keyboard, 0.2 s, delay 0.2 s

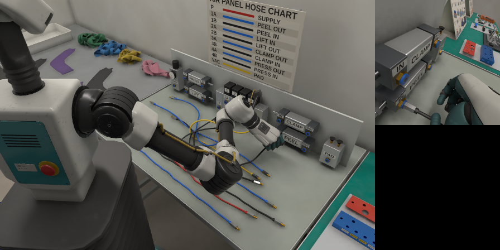R 269 803 851, 23 93 27, 76 0 -65, 7, tips 18 31 106, 18 63 108, 6 44 74, -10 41 66, -21 39 59. Base. Camera 854, -5 63 78, 100 7 0

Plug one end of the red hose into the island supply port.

> a1 r1 w3 x1 B -4 49 -3.6
